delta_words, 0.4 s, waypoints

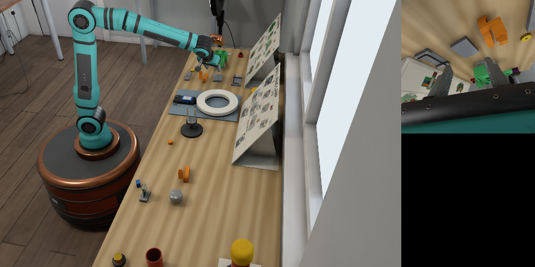R 64 935 1621, 26 83 50, -89 0 45, 61. Camera 1029, 0 65 76, 100 0 0

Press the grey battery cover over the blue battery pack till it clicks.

R right 30 down 54 away 42 ccw 22
